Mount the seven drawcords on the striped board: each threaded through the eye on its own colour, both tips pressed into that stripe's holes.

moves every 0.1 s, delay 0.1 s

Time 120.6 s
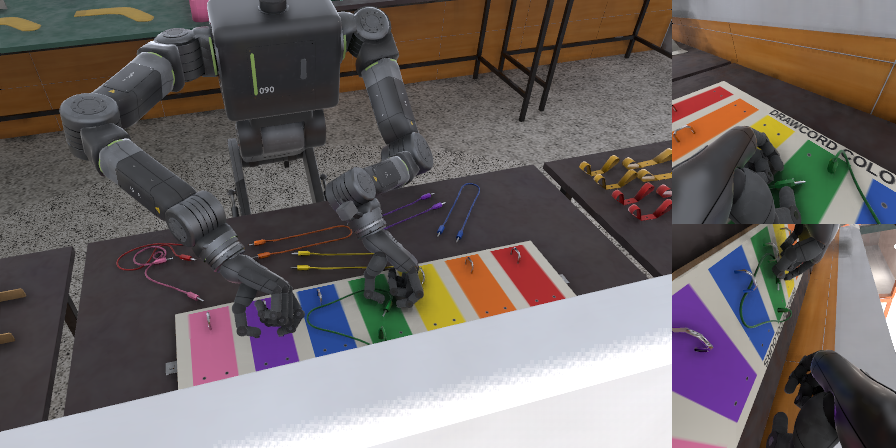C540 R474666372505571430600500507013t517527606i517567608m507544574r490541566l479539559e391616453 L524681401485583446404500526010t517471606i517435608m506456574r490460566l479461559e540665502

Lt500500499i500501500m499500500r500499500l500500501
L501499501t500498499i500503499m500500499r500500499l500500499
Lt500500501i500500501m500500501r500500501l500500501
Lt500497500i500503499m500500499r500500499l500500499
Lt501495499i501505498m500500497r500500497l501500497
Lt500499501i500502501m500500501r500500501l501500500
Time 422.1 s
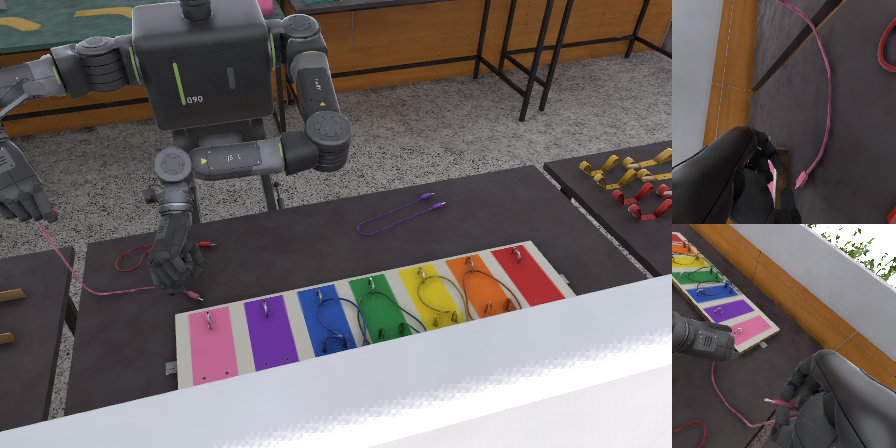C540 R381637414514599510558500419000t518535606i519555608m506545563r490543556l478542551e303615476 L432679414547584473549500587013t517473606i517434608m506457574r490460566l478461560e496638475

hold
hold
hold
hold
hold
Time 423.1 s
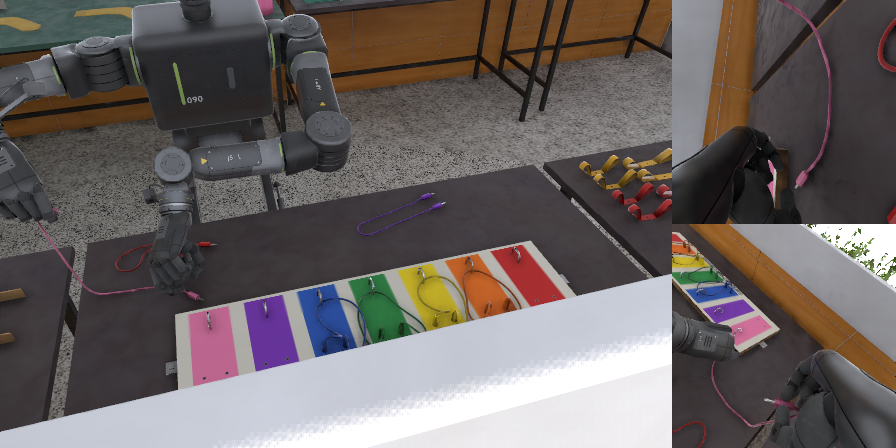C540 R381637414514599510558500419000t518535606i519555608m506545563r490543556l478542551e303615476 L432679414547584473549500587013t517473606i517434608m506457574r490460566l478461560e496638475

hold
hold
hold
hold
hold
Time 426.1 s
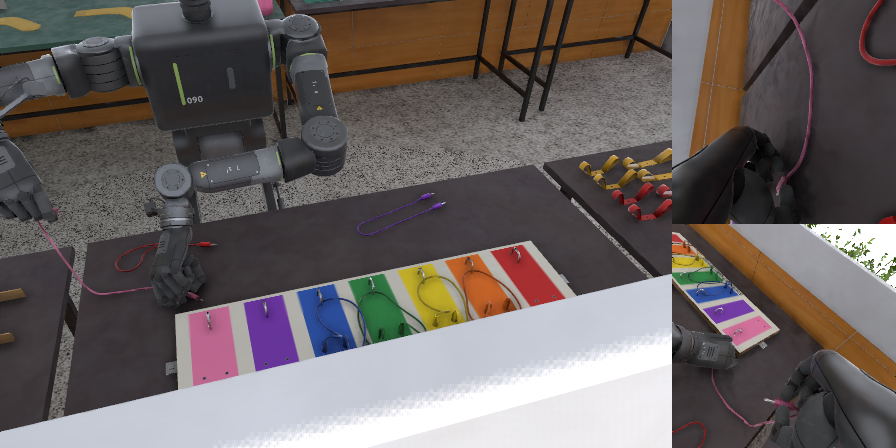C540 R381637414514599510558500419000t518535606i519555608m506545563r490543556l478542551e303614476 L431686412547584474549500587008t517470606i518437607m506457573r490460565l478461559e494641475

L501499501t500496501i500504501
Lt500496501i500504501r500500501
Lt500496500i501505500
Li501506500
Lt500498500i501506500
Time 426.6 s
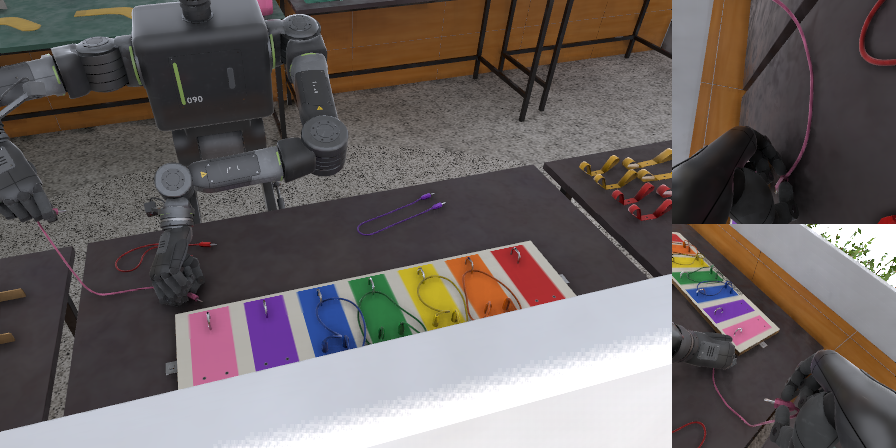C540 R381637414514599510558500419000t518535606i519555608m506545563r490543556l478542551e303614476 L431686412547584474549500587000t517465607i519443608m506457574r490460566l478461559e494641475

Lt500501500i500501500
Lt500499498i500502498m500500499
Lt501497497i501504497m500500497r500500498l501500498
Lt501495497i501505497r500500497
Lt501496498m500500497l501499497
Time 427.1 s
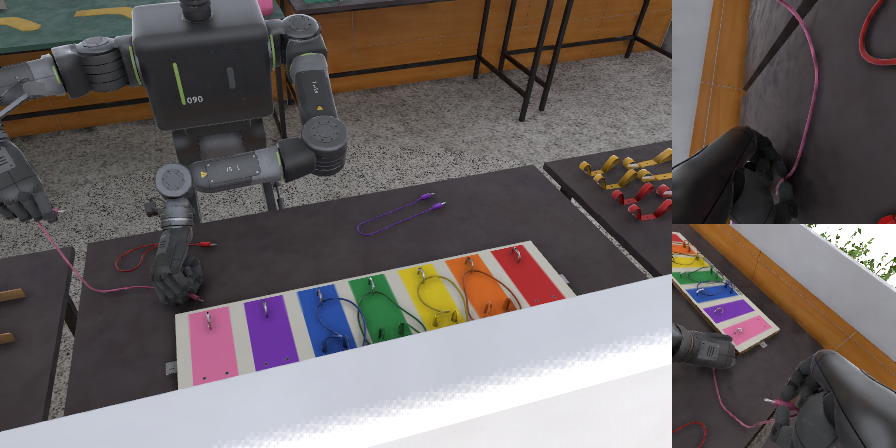C540 R381637414514599510558500419000t518535606i519555608m506545563r490543556l478542551e303614476 L431687412547584474549500587000t518466606i519444608m506457572r490460565l479461558e494641475

Lt500497499i500504499m500500497r500500497
Li500503499m500500497r500500497l500500498
Lm500500497l500500498
Lr500499498l500500498
Lm500499498
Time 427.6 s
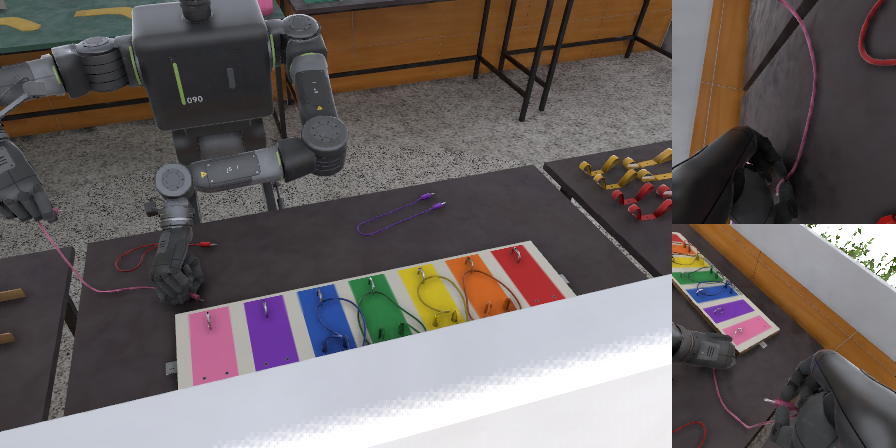C540 R381637414514599510558500419000t518535606i519555608m506545563r490543556l478542551e303614476 L431686413547584474549500587000t517466606i519444608m506457568r490460561l479460555e494641475

hold
hold
hold
hold
R499499501
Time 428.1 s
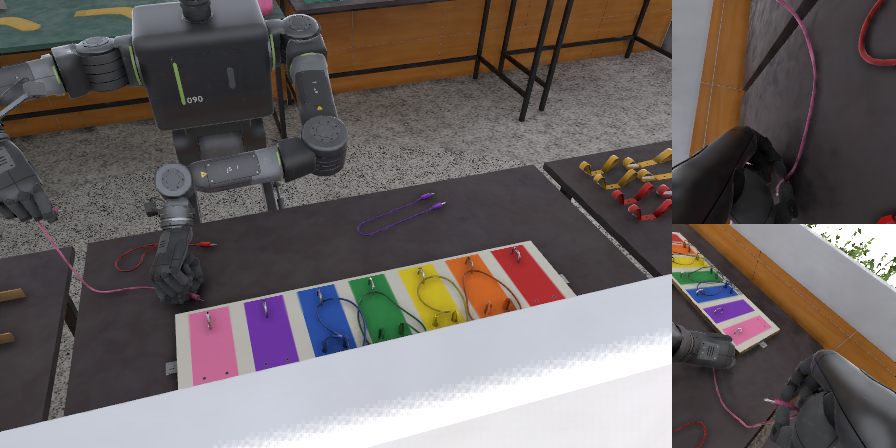C540 R381637414514599510558500419000t518535606i519555608m506545563r490543556l478542551e303614476 L431686413547584474549500587001t517466606i519444608m506456567r490459560l479460554e494641475

R494503502498498503500 L501498501
R487507502495495506500 L501497501
R480510503492493509500 L501496501499500499500
R476512503490492510500 L500494501
R475513503490491511500 L500491501
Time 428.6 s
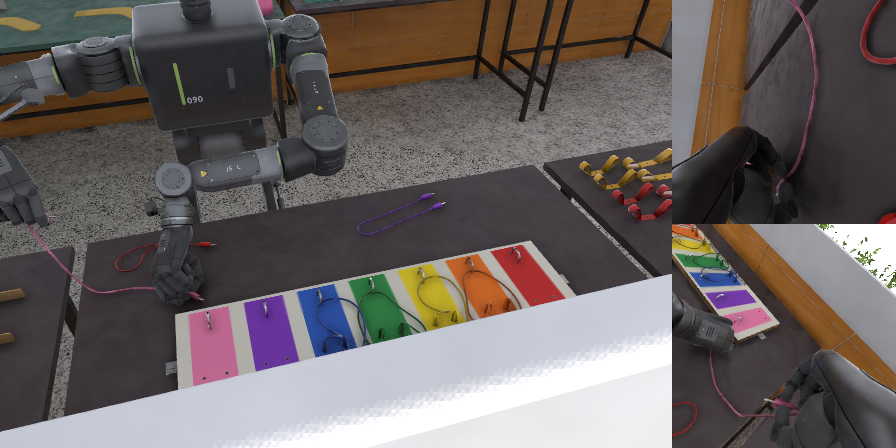C540 R374640414505600503564499423000t518535606i519555608m506545563r490543556l478542551e301615479 L431686412548584473549500587001t517466606i519444608m506456567r490459560l479460554e494641475

R475514503490491511500 L501486501
R476513503490491511500 L501479501
R477513504491492511500 L502471501
R481510503492493509500 L503461500
R485507502494495507500 L505454499e504475495
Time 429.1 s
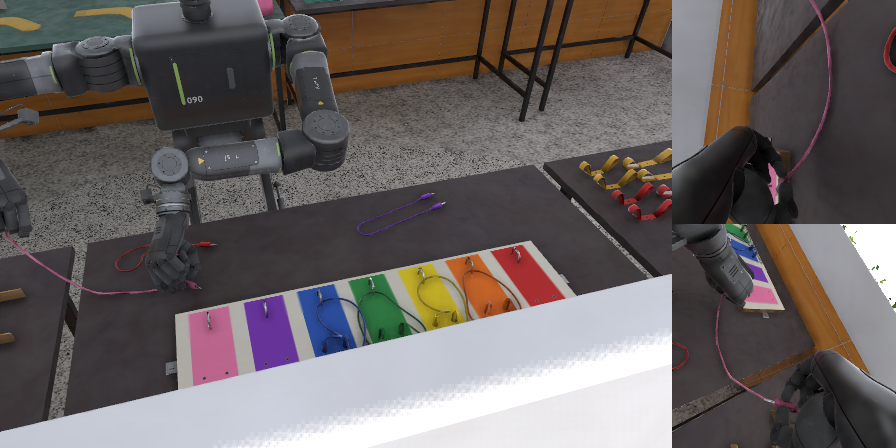C540 R360648414486598484575500434000t518535606i519555608m506545563r490543556l478542551e295615491 L431674412548583473549500587001t517466606i519444608m506456567r490459560l479460554e495635474

R493503502 L506450498e503472495
R498500501499499501500 L507451498e503473496
R501499501 L506457498e500477497
L505467499
L503481500
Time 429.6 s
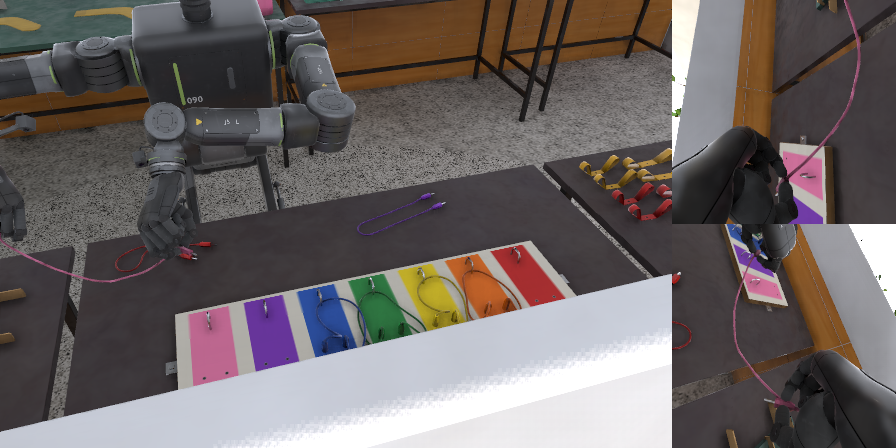C540 R358649414484597480577500436000t518535606i519555608m506545563r490543556l478542551e294615493 L434654411548584473549500587001t517466606i519444608m506456567r490459560l479460554e496625472

L501492501
hold
hold
hold
hold
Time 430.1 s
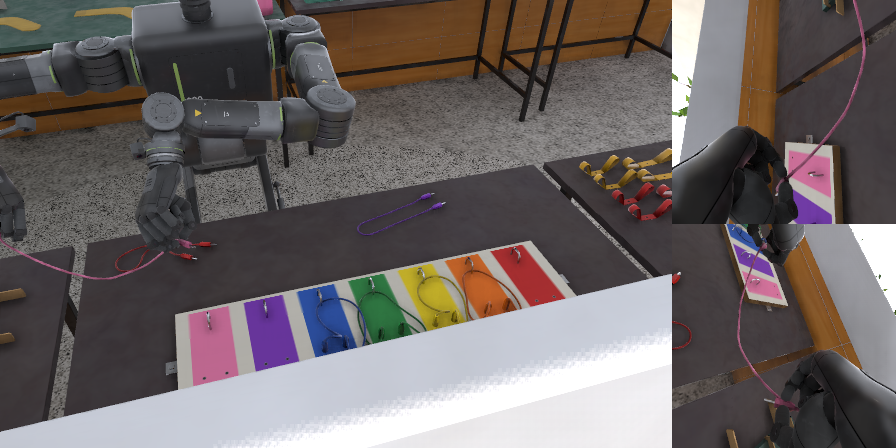C540 R358649414484597481577500436000t518535606i519555608m506545563r490543556l478542551e294615493 L434651411548583473549500587001t517466606i519444608m506456567r490459560l479460554e496622472

hold
hold
R501498502 L501499501
hold
hold
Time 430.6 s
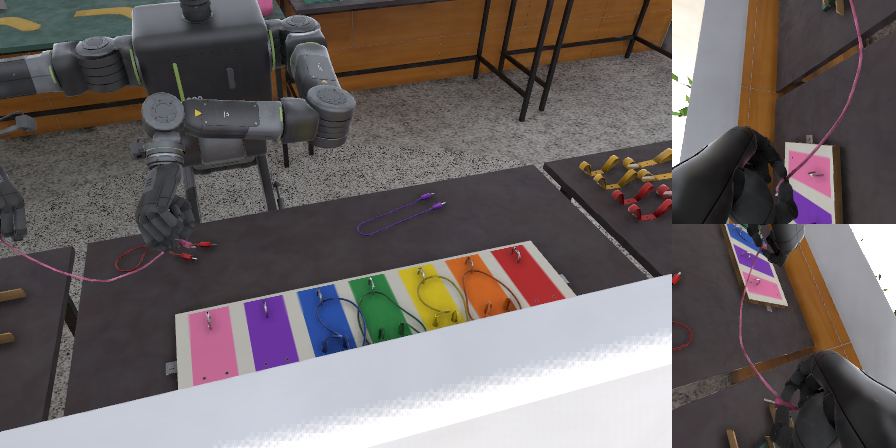C540 R358649414484597481577500436000t518535606i519555608m506545563r490543556l478542551e294615493 L434651411548583473549500587001t517466606i519444608m506456567r490459560l479460554e496622472

hold
hold
hold
hold
hold
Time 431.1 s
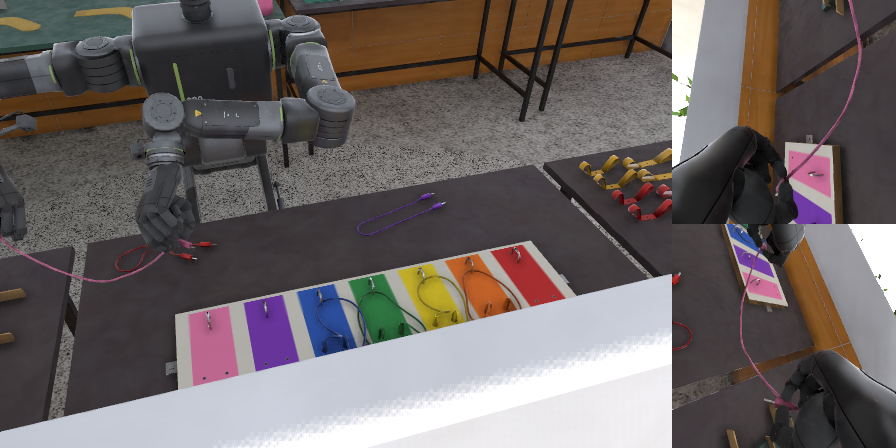C540 R358649414484597481577500436000t518535606i519555608m506545563r490543556l478542551e294615493 L434651411548583473549500587001t517466606i519444608m506456567r490459560l479460554e496622472

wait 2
B500495500
B500484500
B500471500
B500460500
B501453500
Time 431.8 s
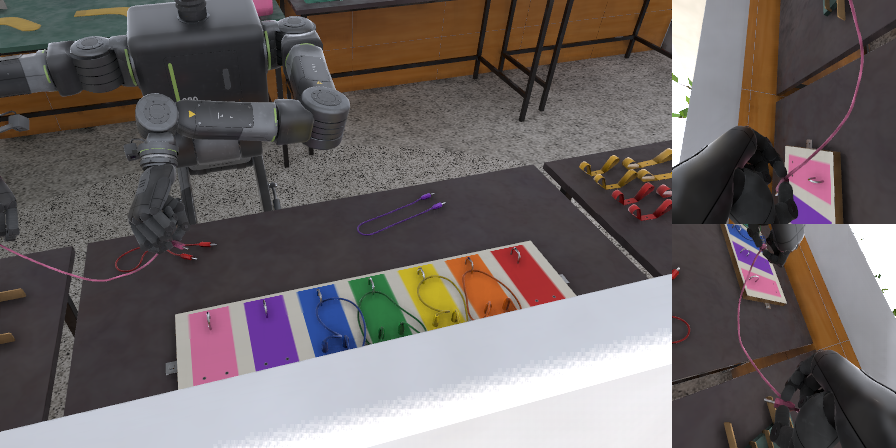C540 R354648413483597480577500436000t518535606i519555608m506545563r490543556l478542551e288615492 L429651410548584473549500587001t517466606i519444608m506456567r490459560l479460554e490622470

B501450500
B500453500
B500462500
B500473500
B500488500
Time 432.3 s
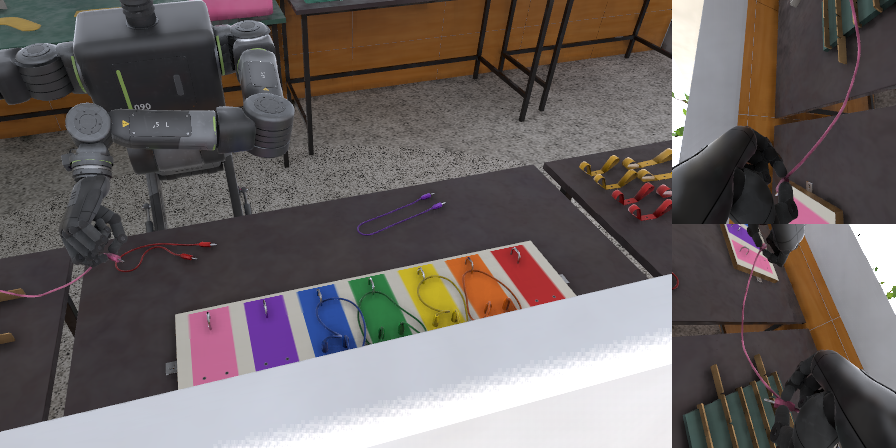C540 R328649406484597481577500436000t518535606i519555608m506545563r490543556l478542551e265615485 L404651402548583473549499587001t517466606i519444608m506456567r490459560l479460554e467622464

hold
hold
hold
L497499501500501500500
hold
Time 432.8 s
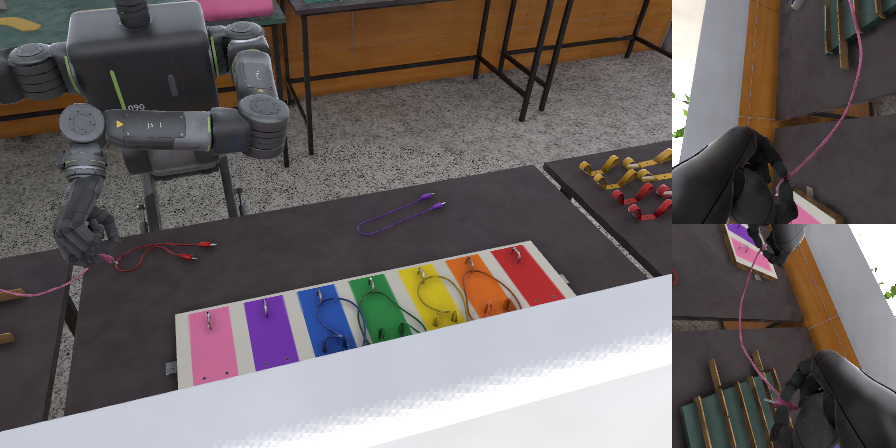C540 R327649405484597480577500436000t518535606i519555608m506545563r490543556l478542551e262615484 L403651402548584473549500587001t517466606i519444608m506456567r490459560l479460554e465622463

hold
hold
R502498501 L502499501
hold
hold
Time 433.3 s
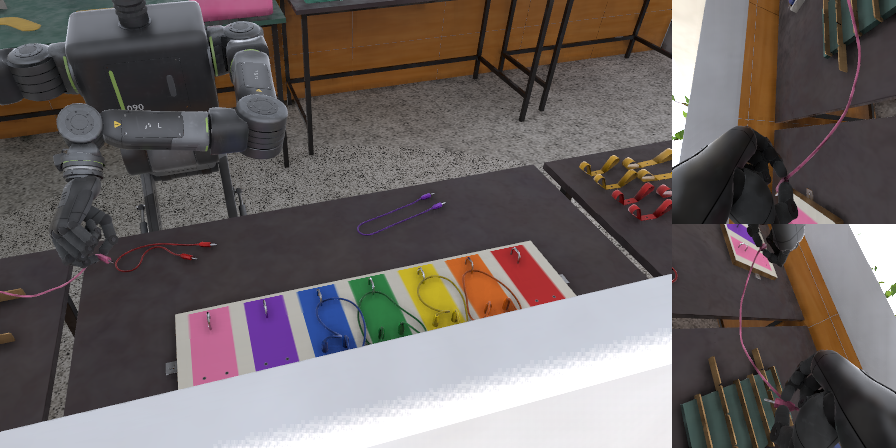C540 R326649405484597481577500436000t518535606i519555608m506545563r490543556l478542551e262615484 L402651402548584473550500587001t517466606i519444608m506456567r490459560l479460554e465622463

hold
hold
hold
hold
R509498492496497502500 L509498497500495500500
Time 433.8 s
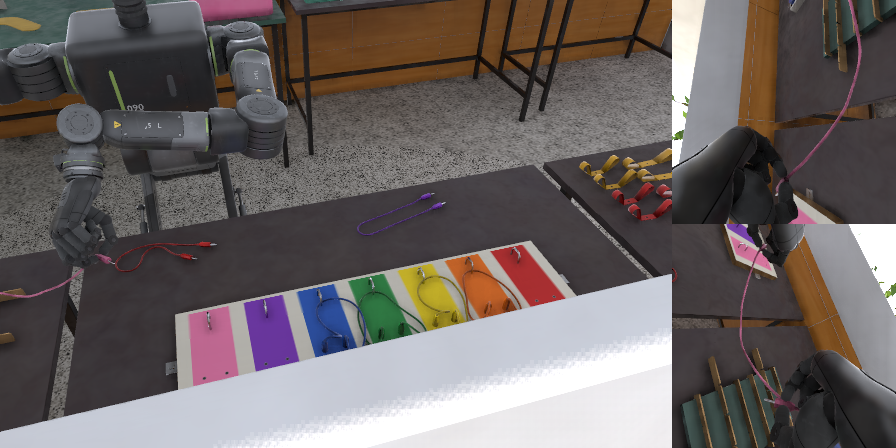C540 R326649405484597481577500436000t518535606i519555608m506545563r490543556l478542551e262615484 L402651402548584473550500587001t517466606i519444608m506456567r490459560l479460554e465622463

R517498481492495504500 L518497492500490500500
R525499471489492506500 L526497486500485500500
R528499467487491506500 L530497484500483500500
R530499465485490507500 L531497484499482500500
R529498466485490507500 L531496485499482500500
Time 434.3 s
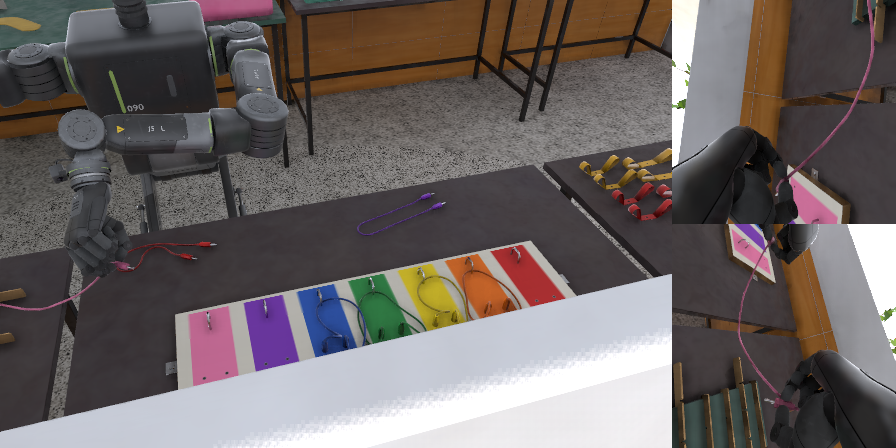C540 R336649392480591464584497446000t518535606i519555608m506545563r490543556l478542551e267617474 L413650396552584484531499595001t517466606i519444608m506456567r490459560l479460554e465622463

R529498466485490507500 L530496485500482500500
R529498466485490506500 L530496485500482500500
R529499465484490506500e520505475 L530497485500482500500
R529498465484490507500e521505476 L530498485499482500500
R529498466485490507500e522505477 L530501485499482500500e491487497
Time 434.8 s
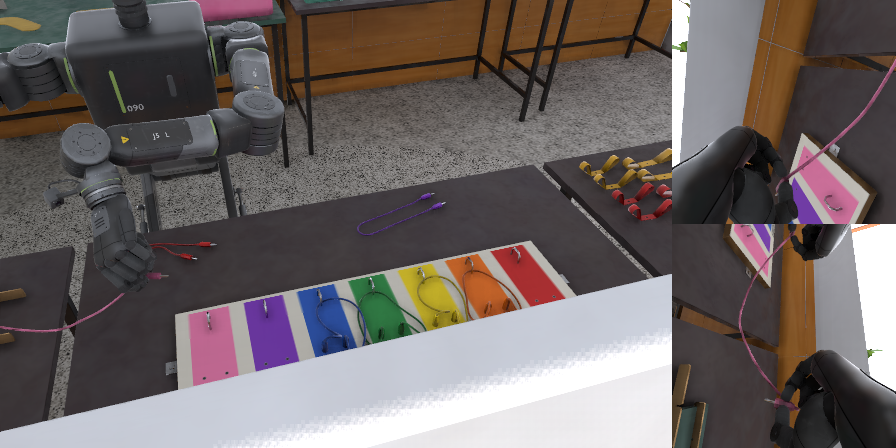C540 R352648371479574436593495464000t518535606i519555608m506545563r490543556l478542551e279621457 L430649388554584502496500600001t517466606i519444608m506456567r490459560l479460554e462619463

R529499466485490507500 L529507486499482499500e490484498
R530499465485490507500 L523520488500485500500e487493497
R531501467485490506500 L513534492500489500500i501504498r499499499l500499500e486509498
R535510475487491505500 L504545497500493500500l500499499e488521500
R537519484490494504500 L497546501t500497499
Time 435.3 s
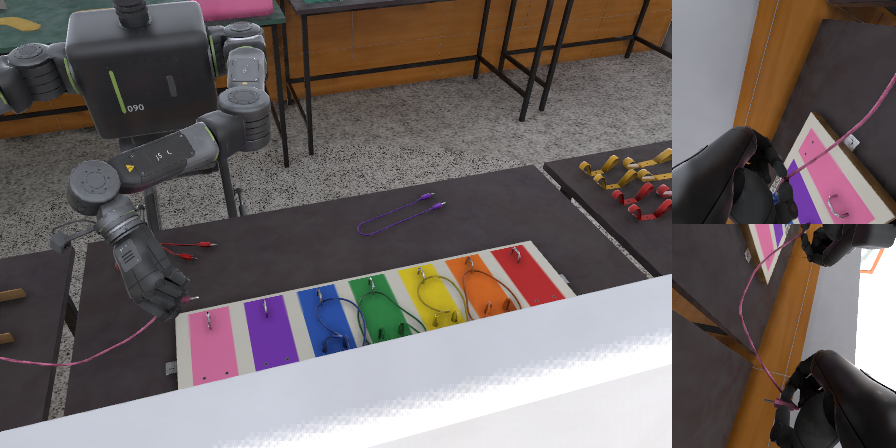C540 R366648355484556419598498479000t518535606i519555608m506545563r490543556l478542551e289623448 L439660383553584515474499597001t517466606i519444608m506456567r490459559l478460554e458617462

R533521496 L494538503499500500500l501500500
R525519503498499501500 L495530504
R513511505 L497516503
R505504503 L499505502
hold
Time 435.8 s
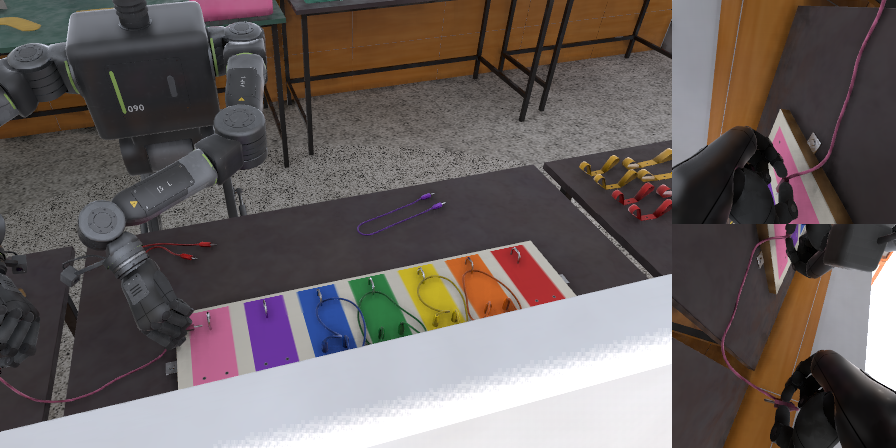C540 R378657353485550415599500483000t518535606i519555608m506545563r490543556l478542551e299631443 L437675384553584515473500596001t517466607i519445608m506456567r490458559l479459554e455627462

hold
hold
hold
hold
L499505510
L499510519
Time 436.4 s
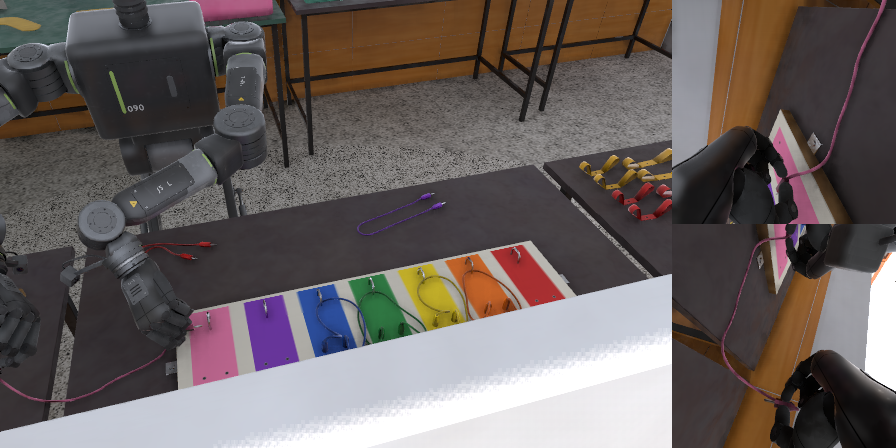C540 R378657353486550415599500483000t518535606i519555608m506545563r490543556l478542551e299631443 L436676385553584515473500596001t517466607i519445608m506456567r490458559l479459554e456627462

L503512521
L509508516
L514505511
L516502508i500503498
L515501508e515498503
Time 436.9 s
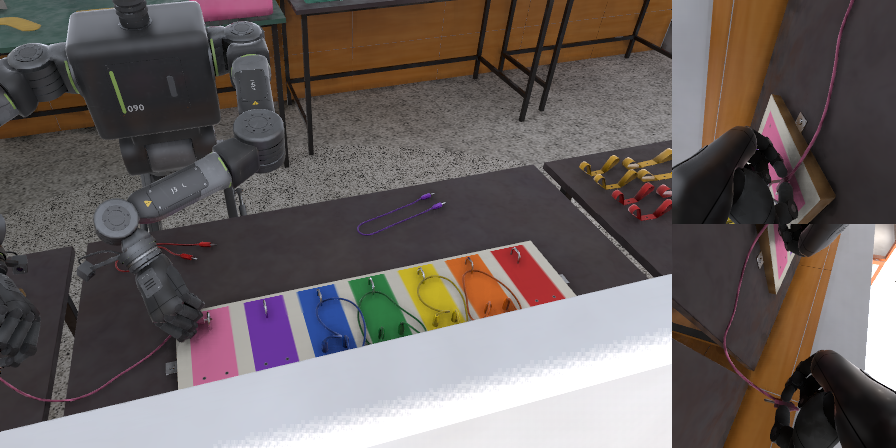C540 R379657353486550415599500483000t518535606i519555608m506545563r490543556l478542551e299631443 L440680392553584514473500596001t517466607i519445608m506456567r490458559l479459554e463630464

L512501507
L507502505
L504502503t500498499i500502499
Lt500499500i500501500
Lt500501500i500499500
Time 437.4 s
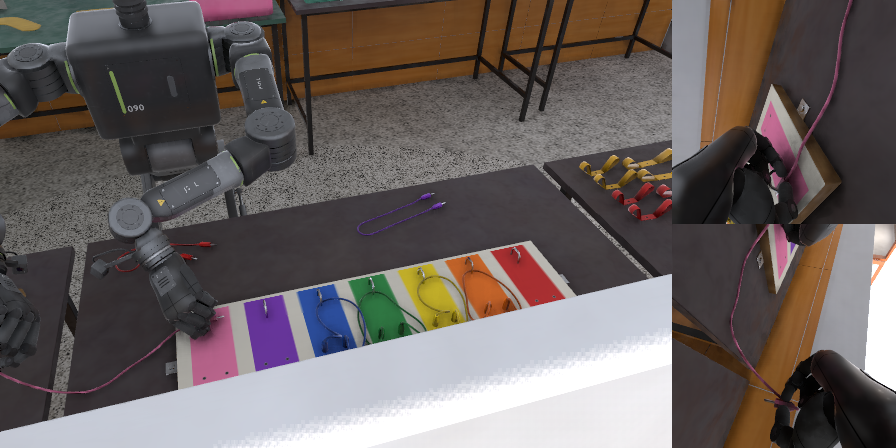C540 R378657353486550415599500483000t518535606i519555608m506545563r490543556l478542551e299631443 L444681394553584514473500596001t517466606i519444608m506456566r490458559l479459554e469630465

Lt500502500
Lt500503500i500498500
L501500501t500504501i500497500
Lt500507502i499492500m500500501r500500501l500500501
Lt499507500i498490500m500500502r500501503
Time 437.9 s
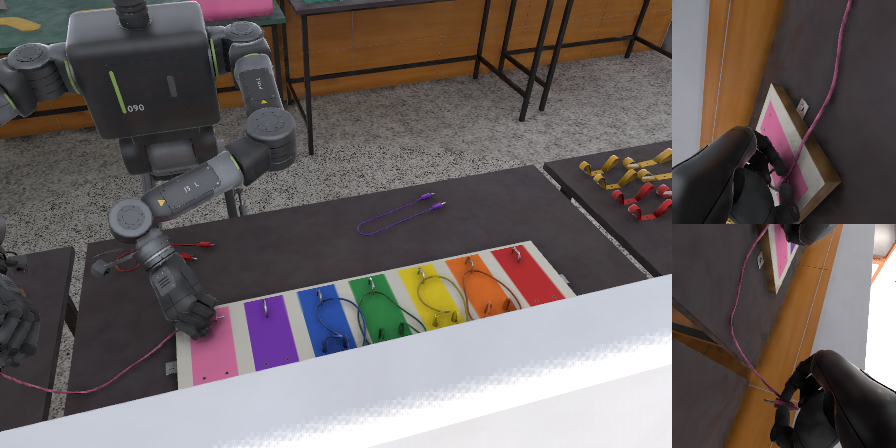C540 R378657353486550415599500483000t518535606i519555608m506545563r490543556l478542551e299631443 L444681394553584515473500596005t518469606i519442607m506456567r490458559l479459554e469630465

Li498491500m500500505r500502503l500500502
Lt500504500i498493501m500500505r500502503
L501497501t501500500i500498501m500501506r500500505l501502505
L500487501i500501500m500500503
R502499502 L500476501500500501500t501496499i501504499m500500499r500499501l501501501
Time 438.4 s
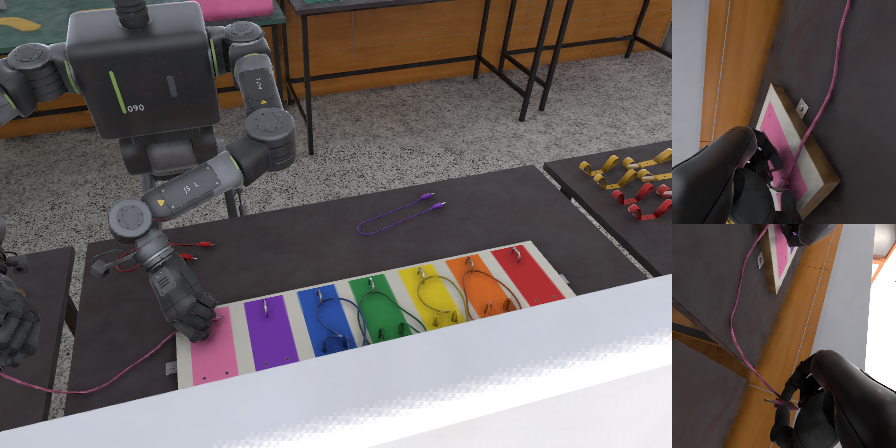C540 R378657353486550415599500483000t518535606i519555608m506545563r490543556l478542551e299631443 L443681394553584515473500596015t517475606i517433607m506457573r490460565l479460558e469630465

R508500504 L503474502498500506500t500494498i501506498m500500497r500500497l500500497
R514501506 L506481503497500512500t500496499i501504499m500500497r500500497l501500497
R518502507 L510489503496500517500t500500501i500498501m500500502r500500502l500500502
R519502507 L511494503495500519500i499496502m500500502r500500502l500500502
R519502508 L511497504495500519500t500502501m500500503r500500502
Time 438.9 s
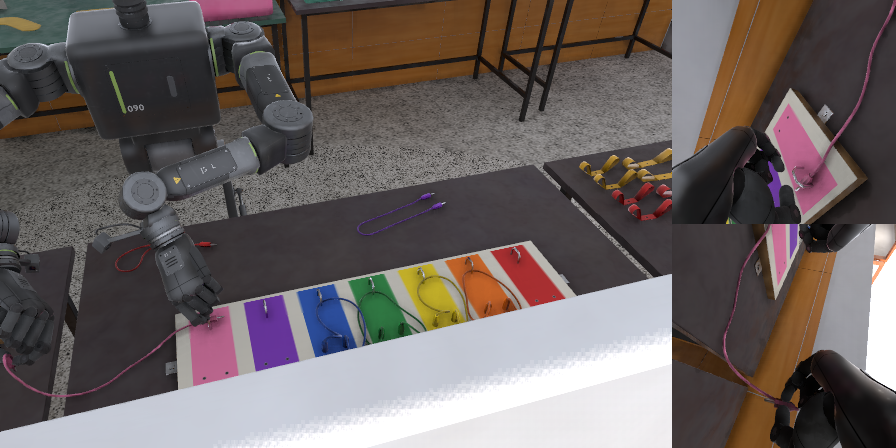C540 R385658355486550415599500483000t518535606i519555608m506545563r490543556l478542551e302633441 L446672394534593510473500596010t518471606i518435607m506457573r490460565l479461559e480628469

R518501508499499500500 L510498505495500518500t499502500l500500501e529507516
R518501508 L510498504495500518500t500501500
R517502507 L510498504495499519500t500501500i500499500
R512501505 L511499504495500520500t500501500
L511500504495500518500
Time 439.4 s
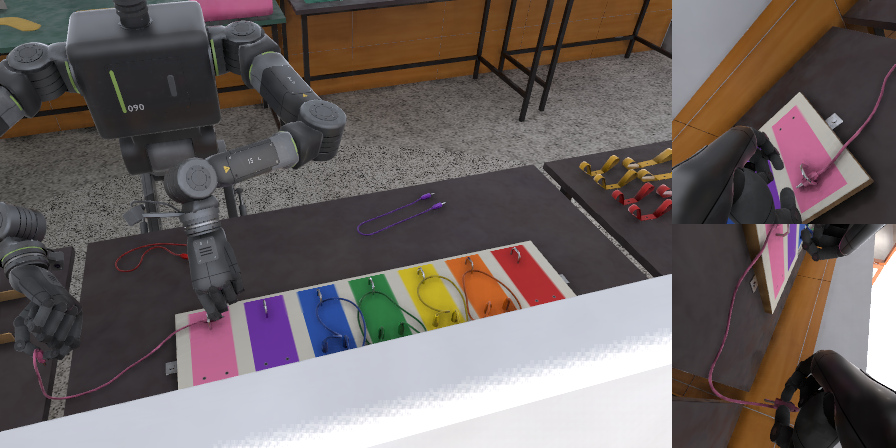C540 R392660358486550414599500484000t518535606i519555608m506545563r490543556l478542551e306635440 L449672395506600502473500596012t517472606i517433608m506457574r490460566l478461559e491632476

L509504504496500515500
L505506503497500511500
L502505502499500506500
L502502501
hold
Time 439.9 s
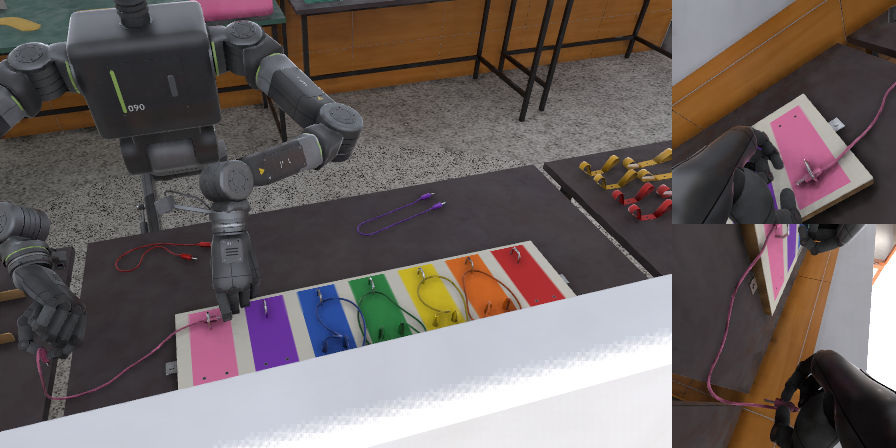C540 R393660359486550414599500484000t518535606i519555608m506545563r490543556l478542551e307635440 L451674396486599497473500596013t517473606i517433608m506457574r490460566l478461559e500638484

R500499501
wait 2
L496502500498499505500
L492506498496497511500t500497500i500503499m500500499l501500499
L491510498496496514500t500498500i500503500m500500501l501500500
L491510498496497513500i500502499m500500501
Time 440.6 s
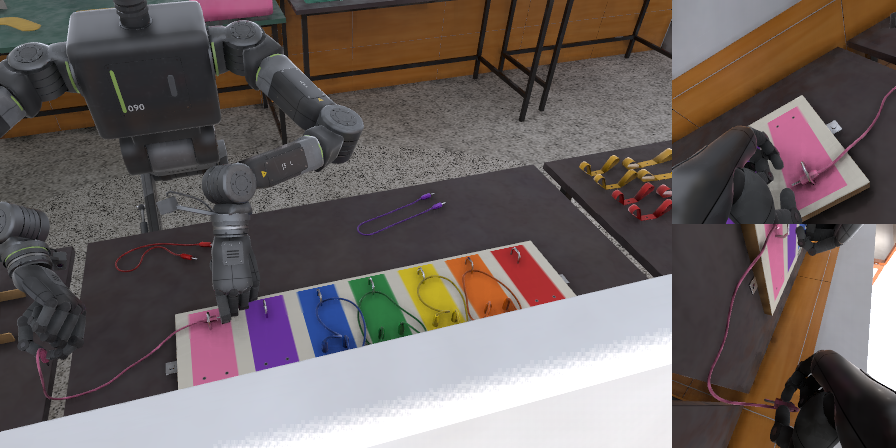C540 R393660359486550414599500484000t518535606i519555608m506545563r490543556l478542551e307635440 L450676396480598494472500596013t517473606i517433608m506457574r490460566l479461559e500640486

L492512499497498509500t500497499i500503499m500500498r500499498l500500499e500510505
L494513499t500501500i500501500m500499500r500500501l500500501
L497509500t500499499i500503499m500500499r500499500l500500499
Lt500501501i500499501m500500502r500500501l500500501
Lm500500501
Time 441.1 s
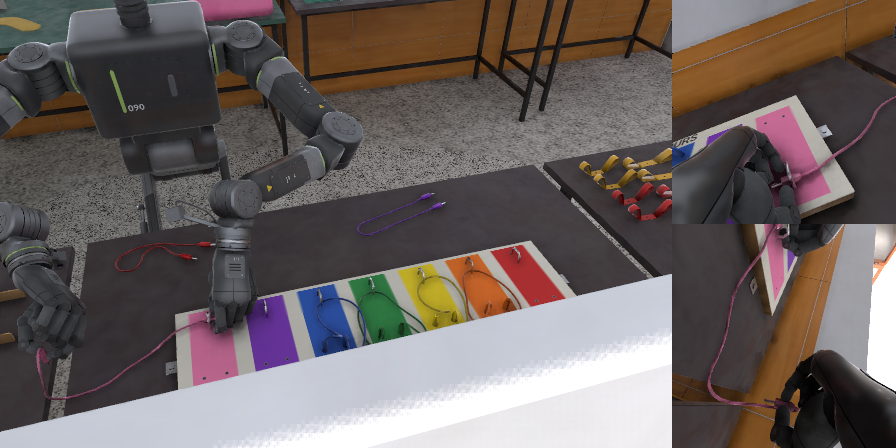C540 R393660359486550414599500484000t518535606i519555608m506545563r490543556l478542551e307635440 L446682394468594489468500595009t517470606i518436607m506456573r490460566l479461559e500645488

Lt500498501i500502501
Lt500495500i500505500
hold
Lt500496500i501505500
Li500505500
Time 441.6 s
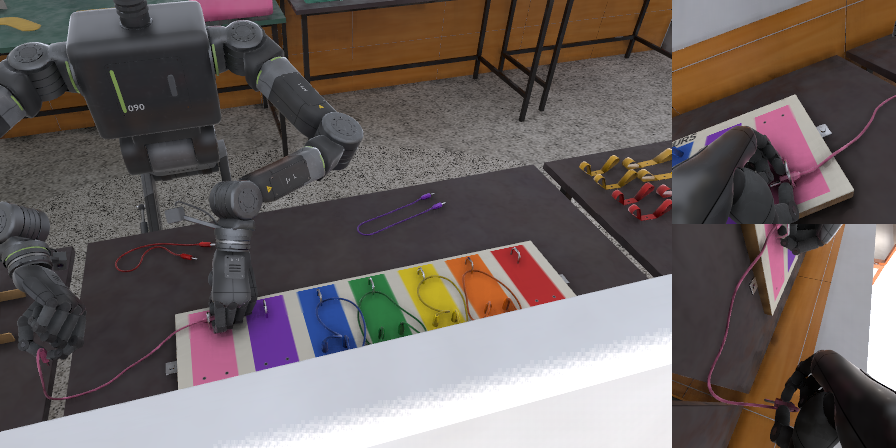C540 R393660359486550414599500484000t518535606i519555608m506545563r490543556l478542551e307635440 L446682394468594489468500595002t517466607i518441608m506456574r490460566l479461560e500645488

Li501505500
Lt500503499i500501499
Lt501500498i501502498m500500499r500500499l500500499
Lt501496497i501504497m500500497r500500497l501500497
Li501505497
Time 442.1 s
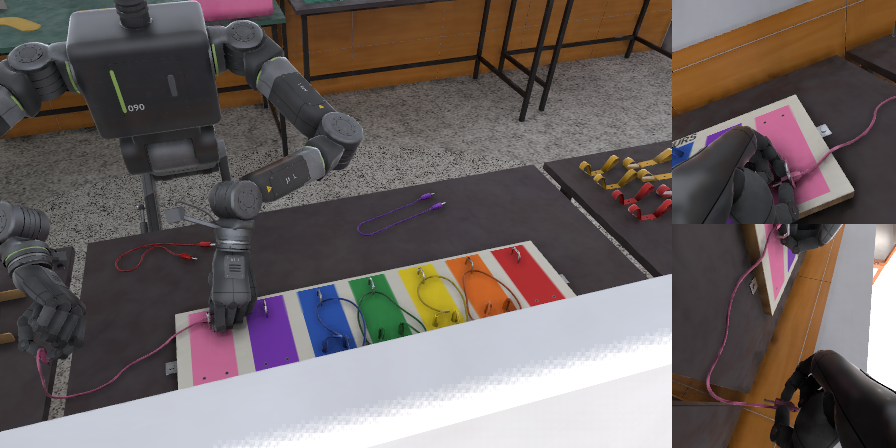C540 R393660359486550414599500484000t518535606i519555608m506545563r490543556l478542551e307635440 L446682394468594489468500595001t518466606i519444607m506456574r490460565l478461559e500645488

Lm500500497r500500497
Lt500495498i501506498m500500497r500500497l501500498
Lm500500497l501500498
Lt500496499i501505498m500500497r500500497l500500498
Lt500498499i500503498m500500497r500500497l500500498
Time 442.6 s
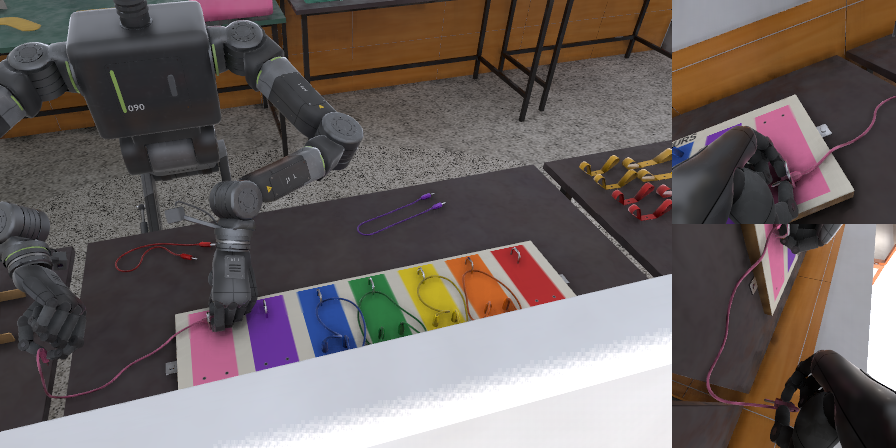C540 R393660359486550414599500484000t518535606i519555608m506545563r490543556l478542551e307635440 L446682394468594489468500595000t518465606i519445608m506456569r490460561l479461555e500645488

Lm500500497r500499498l500499498
Ll500499499
Lr499498500l500499500
L500498501m500500501
L501497501
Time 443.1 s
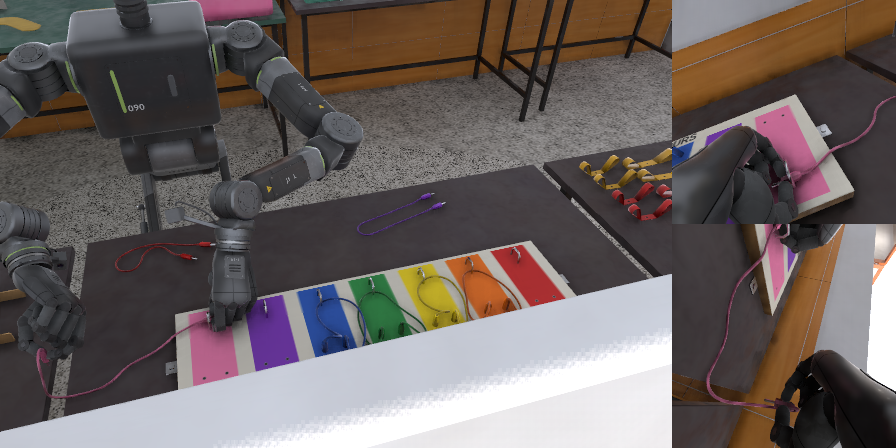C540 R393660359486550414599500484000t518535606i519555608m506545563r490543556l478542551e307635440 L446682394468594489468500595000t518465606i519445608m506456566r490458559l479460553e500645488

L502497502
L502497502
L504497502
L506497502500500501500
L509498501500501501500
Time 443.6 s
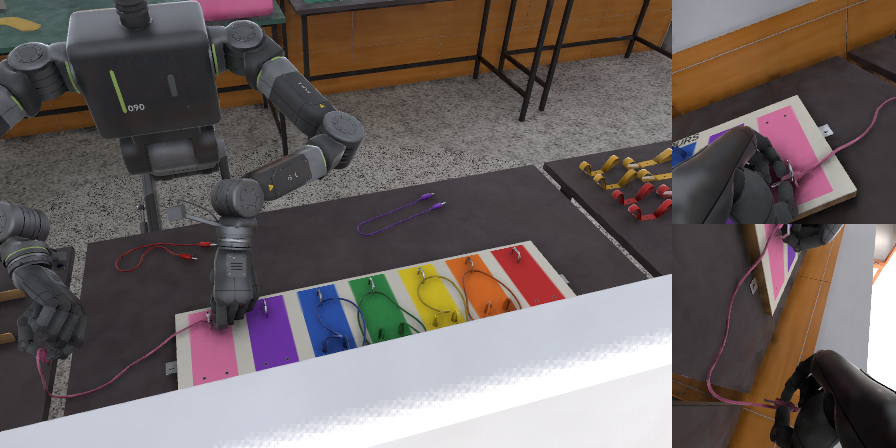C540 R393660358486550414599500484000t518535606i519555608m506545563r490543556l478542551e307635440 L447681395468594489468500595000t518465606i519444608m506456566r490458559l479460554e500645488

L510498500500505500500
L512497494500509500500
L514496487500513500500m500499499
L515496481499514500500i501504498r500500499l500500499
L515496479499513500500t500497499
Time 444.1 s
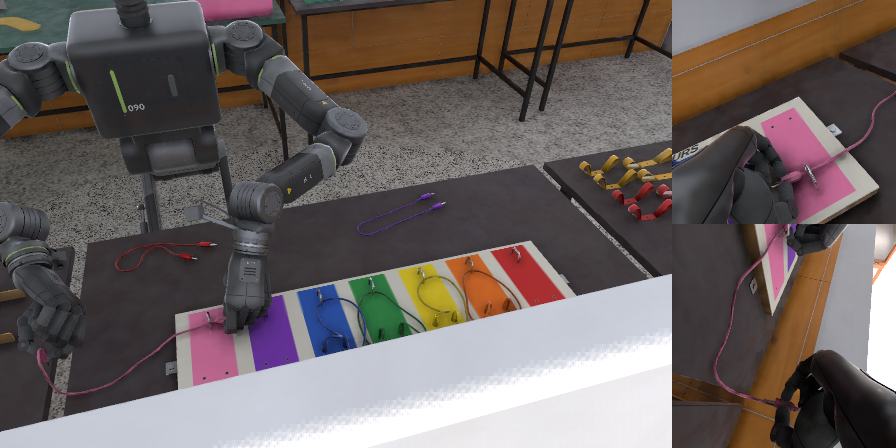C540 R393660359486550414599500484000t518535606i519555608m506545563r490543556l478542551e307635440 L454680390466594495484500599000t518465606i519444608m506456566r490458559l478459553e501643488

L515497481499508500500i501505498m500500499r500499498l500499499
L515499483500501500500t500496498i501505497m500500498l500499499
L514502486500497500500t500495498i501506497r500499498l500499499
L512506491500496500500
L509507496t500497499i500503498
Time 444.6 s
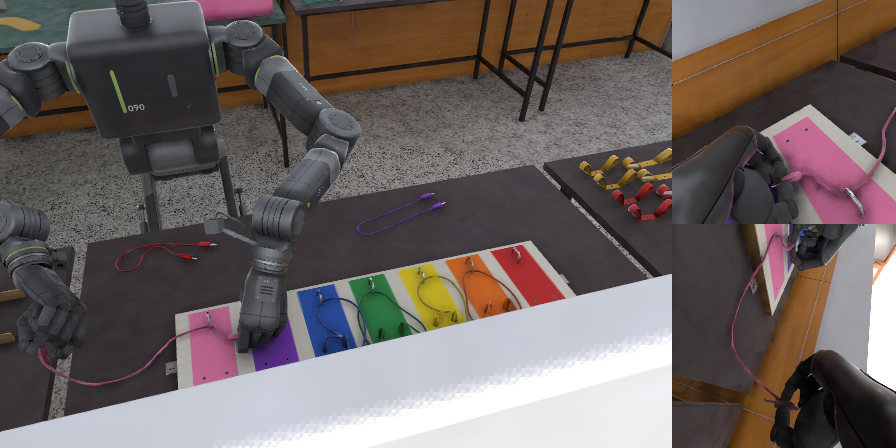C540 R393660359486550414599500484000t518535606i519555608m506545563r490543556l478542551e307635440 L460680382466594496489500599000t518465606i519445608m506455564r490457557l478458552e498641484

Lt500500499i499500500m500500501r500500501l500500501
Lt500501500i500499500
Lt500502500i500498500
Lt500503501i500497500
Lt500504500i500497500
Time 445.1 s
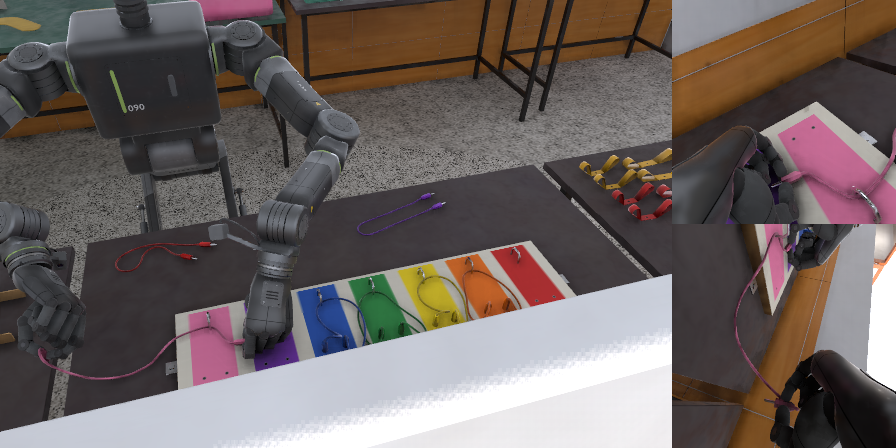C540 R393660359486550414599500484000t518535606i519555608m506545563r490543556l478542551e307635440 L462682382466594496487500599002t518467606i519443608m506455565r490457558l478458553e497642484

Lt499506500i499493500m500501504r500500502l501502502
Li499492500m500500506l501501503
Lt500501501i499493500m500501507r500503504l501502505
Lt500498500i499497500m500500505r500501503
Lt500499500i500501500m500500504r500502506l501501504
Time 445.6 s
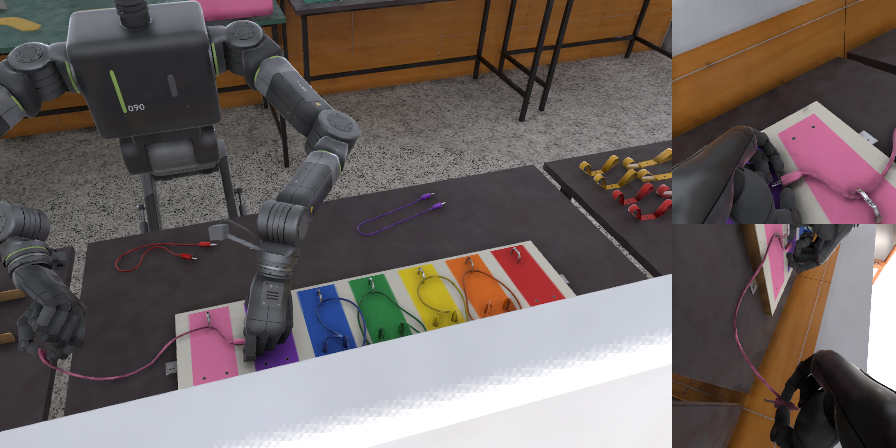C540 R393660359486550414599500484000t518535606i519555608m506545563r490543556l478542551e307635440 L462682382466594496487500599012t517472606i518434608m506456571r490459561l478460556e497642484

Lt500498499i501504499m500500501r500500504l501500502
Lt500496498i501507498m500500497r500500499l500499498
Lt500499500i499500500m500500501r500500501l500500501
Lt500501501i499498501
Lm500500502r500500502l500500502
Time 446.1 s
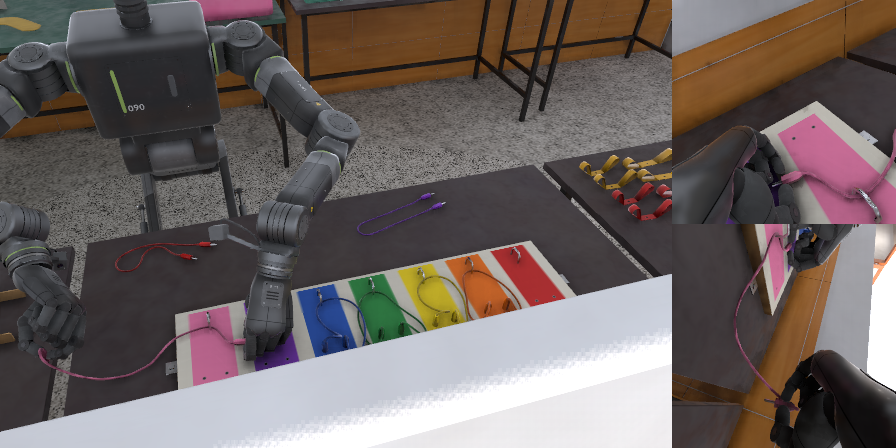C540 R393660359486550414599500484000t518535606i519555608m506545563r490543556l478542551e307635440 L462682382466594496487500599008t517470606i518437607m507457573r490460565l479461559e497642484

Lm500500501r500500501
hold
L499499501l501500500
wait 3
L500485501
L501471501
L503463500498502497500e505481497
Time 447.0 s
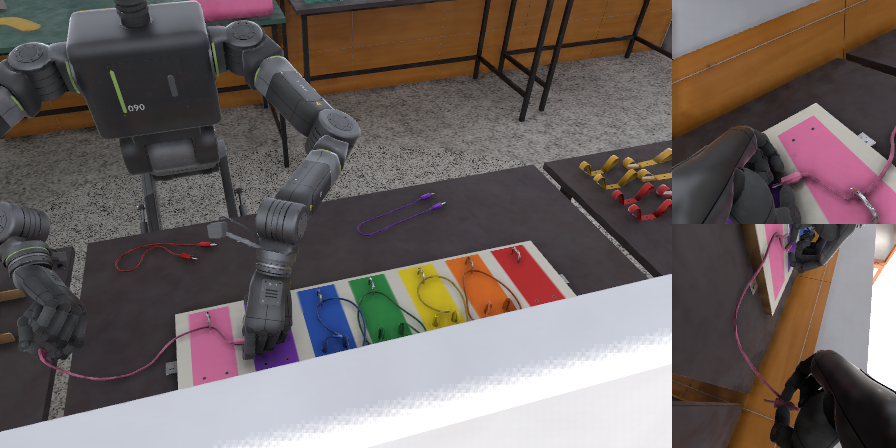C540 R393660358486550414599500484000t518535606i519555608m506545563r490543556l478542551e307635440 L462679382466594496487500599010t517471606i518436608m507457574r490460566l479460560e497641484

R502498502 L506468501497505494500i500499500
R515499505 L510476501495509491500
R531499509 L514485501494511489500
R542500513 L515492501493513488500
R546499514500501500500e537504489 L515496501493513487500t500501500
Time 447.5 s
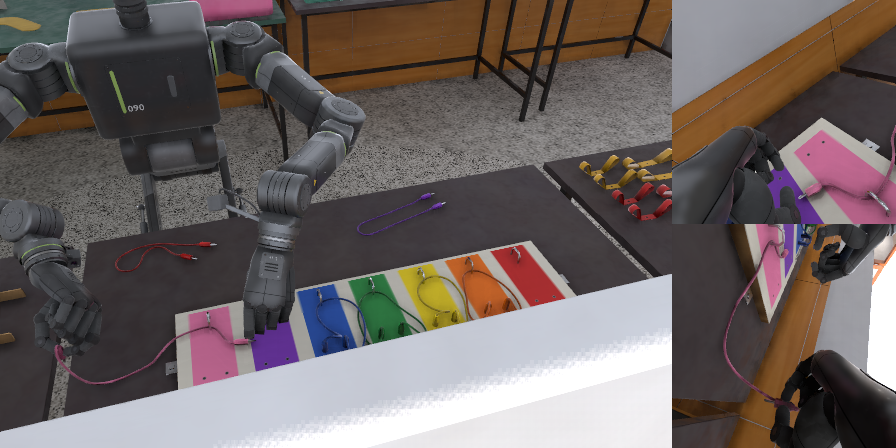C540 R403660361486550414599500484000t518535606i519555608m506545563r490543556l478542551e315637438 L467667381480598492503509600010t517471606i518435608m507457574r490460566l479460560e501634484

R547500514 L515498501493513487500
R546499514 L514498500493513487500
R546500514 L513498500493513487500
R546499513 L512498501493513488500
R546500512 L512499501493513487500
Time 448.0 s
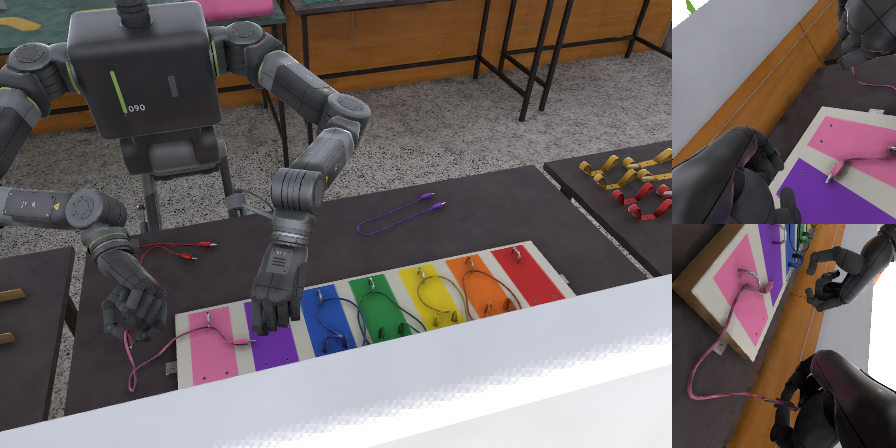C540 R424660367486550415599500483000t518535606i519555608m506545563r490543556l478542551e330639435 L475667381498599483526516595011t517472606i518435608m507457574r490460566l479460560e503633486

R544502510 L513499501493513487500
R537507500 L513499501493513487500
R530512490e536499503 L513498501493513487500t500501500i500499500
R521516482 L512498501494513487500
R515517481 L511498500494513487500
